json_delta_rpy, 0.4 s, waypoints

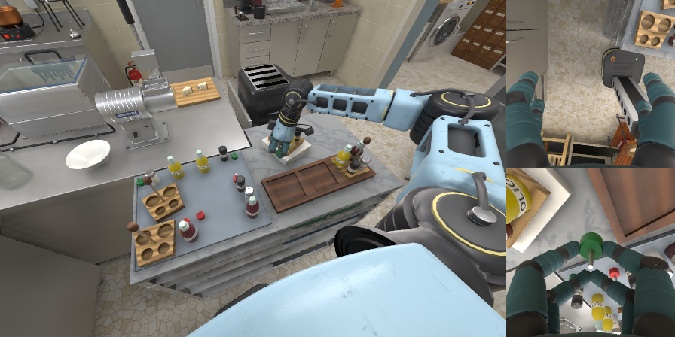R 478 -338 125, 11 15 -98, -82 57 0, 21, tips 19 -18 130, 19 19 131, -19 6 127, -19 -6 127. L 357 360 356, 0 0 -100, 0 -100 0, 112, tips 19 66 131, 19 -66 131, -19 -66 131, -19 66 131. Base. Head -30 52. Camera 118 -38 613, 53 -31 -79, -50 -87 0

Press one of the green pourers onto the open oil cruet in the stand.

{"right": {"position": {"x": -58.9, "y": -128.5, "z": 22.2}, "rotation": {"roll": -0.2, "pitch": 0.4, "yaw": 0.1}, "grip": 0.05, "thumb": {"thumb_x": 0.0, "thumb_y": 13.3, "thumb_z": -4.5}, "index": {"index_x": 0.0, "index_y": -18.7, "index_z": -7.5}, "middle": {"middle_x": 0.0, "middle_y": -5.3, "middle_z": -3.2}, "ring": {"ring_x": 0.0, "ring_y": 5.4, "ring_z": -3.2}}, "left": {"position": {"x": -0.1, "y": -0.3, "z": 0.1}, "rotation": {"roll": 0.1, "pitch": 0.0, "yaw": 0.0}}, "head": {"pan": 0.1, "tilt": 0.0}}
